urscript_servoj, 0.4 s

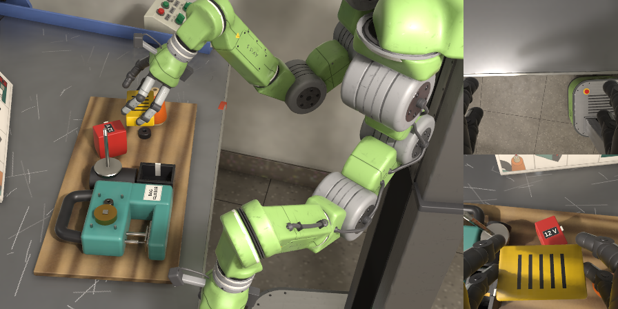R joints -23 -15 59 96 123 130 -127, 528 -50 174, 60 8 -79, 13 -99 0, 74, tips 18 -45 147, 18 45 146, -18 53 146, -18 -53 146. L joints 50 -33 79 79 120 159 150, 340 448 87, 20 0 -98, -8 -100 -1, 126, tips 18 74 147, 18 -74 147, -18 -74 147, -18 74 147. Torso joints 737. Base. Camera 339 1061 1008, -2 -75 -66, -100 -3 6
servoj([-0.4077, -0.2667, 1.0259, 1.6830, 2.1477, 2.2671, -2.2113]) # right
rq_move(106) # right
set_thumb([0.018, -0.045, 0.147]) # right
set_index([0.018, 0.045, 0.146]) # right
set_middle([-0.018, 0.053, 0.146]) # right
set_ring([-0.018, -0.053, 0.146]) # right
servoj([0.8776, -0.5785, 1.3800, 1.3712, 2.0991, 2.7758, 2.6261]) # left
rq_move(0) # left
set_thumb([0.018, 0.074, 0.147]) # left
set_index([0.018, -0.074, 0.147]) # left
set_middle([-0.018, -0.074, 0.147]) # left
set_ring([-0.018, 0.074, 0.147]) # left
set_torso([0.737])
set_base([0.000, 0.000, 0.0000])

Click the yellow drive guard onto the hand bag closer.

servoj([-0.7033, -0.1178, 0.9827, 1.5123, 1.9453, 2.2758, -1.9671]) # right
rq_move(105) # right
set_middle([-0.018, 0.009, 0.139]) # right
set_ring([-0.018, -0.011, 0.139]) # right
servoj([0.8774, -0.5767, 1.3786, 1.3706, 2.0998, 2.7757, 2.6267]) # left
